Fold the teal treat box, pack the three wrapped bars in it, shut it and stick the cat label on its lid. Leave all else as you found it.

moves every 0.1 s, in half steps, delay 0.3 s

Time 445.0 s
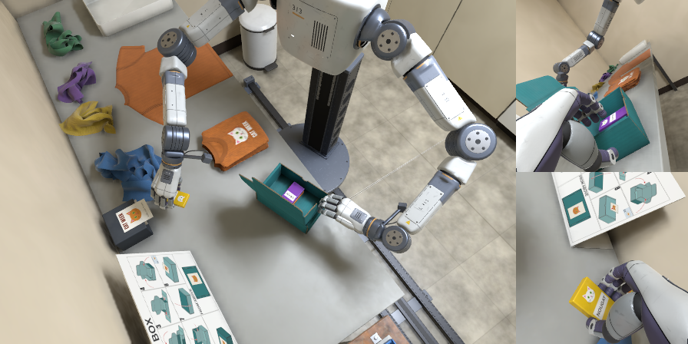C564 R428764363486599504471500404043t516518624i521576625m504575626r487574621l472572609e434709467 L555770351455582535565557450050t515485624i522421626m504421625r488421621l472418609e638710373

R526500516500484500500t498514498r501498500
R553498535500470500500
R563500545500464500500
R561500545500462500500e479498542
R561502543500462498500e481496540
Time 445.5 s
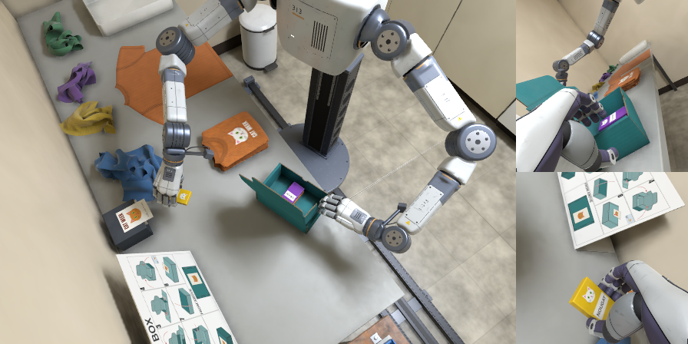C564 R434764366486599503482500402043t515518624i521576625m504575626r488574622l472572609e432710471 L554770351455582535565557450050t515485624i522421626m504421625r488421621l472418609e638710373

R561500543500462498500e483496536
R561500547500462500500
R561500551500462500500
R563500557502462498500
R563500559502464498500
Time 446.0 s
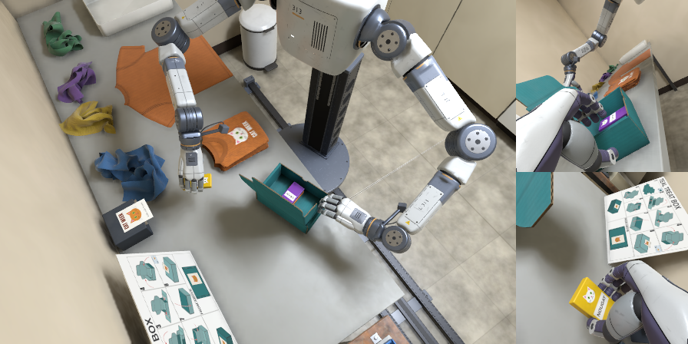C564 R450764378486599497517500401043t515518624i521576625m504575626r488574622l472572609e427710481 L554770351455582535565557450050t515485624i522421626m504421625r488421621l472418609e638710373

R567500563500464500500
R569500561500462500500
R573500551502462498500e496494512
R577500535502464498500e500494494
R588500515500464500500
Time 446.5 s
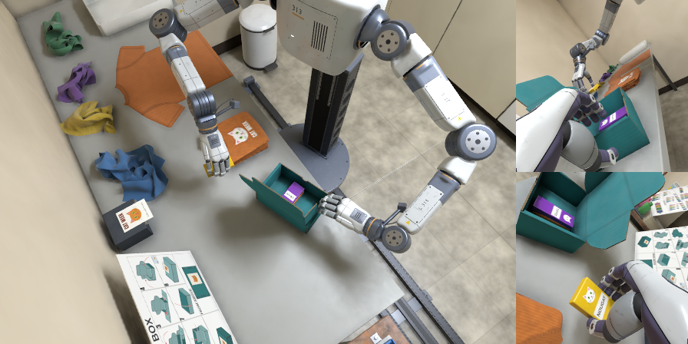C564 R468764394487599492550500413043t515518624i521576625m504575626r488574622l472572609e424710491 L554770351455582535565557450050t515485624i522421626m504421625r488421621l472418609e638710373

R596500493500466500500t500514498i500495500r500497499
R594500469502476500500
R591500451502484500500
R585500439500490498500
R583500433
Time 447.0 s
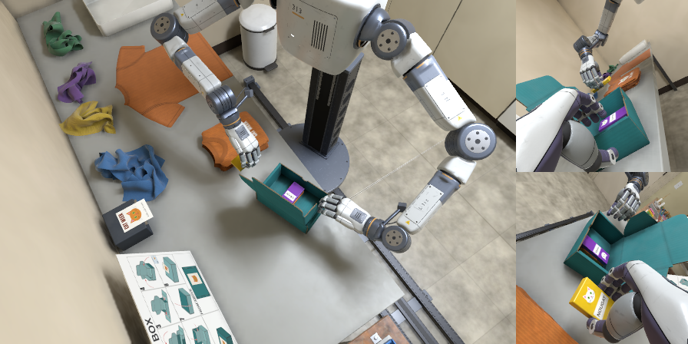C564 R492764396490599490574500432043t515518624i521576625m504575626r488573621l472572609e428711480 L554770352455582535565557450050t515485624i522421626m504421625r488421621l472418609e638709373

R581498431498498500500e557504411
R581500431498496500500
R577508435500496500500
R567524443500496500500
R541550465
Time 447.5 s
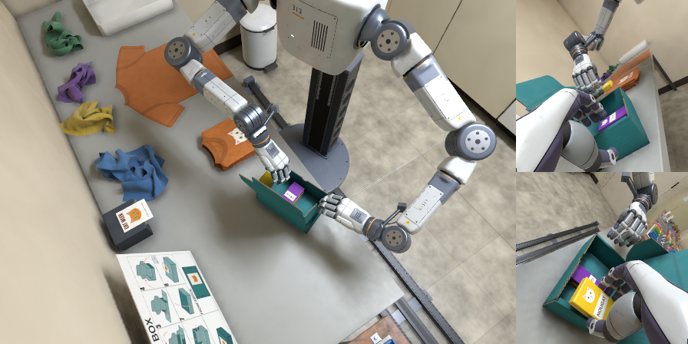C564 R514764378491599489578500437043t515518624i521576626m504575626r488573621l472572609e443714457 L554770351455582535565557450050t515485624i522421626m504421625r488421621l472418609e638710373

R514570488
R500564500
R498544502t500510498i500496499m500494498r500499500
R500520500t500503500i500499500m500498500
Rt500499500i500501500m500501500r500501500l500501500
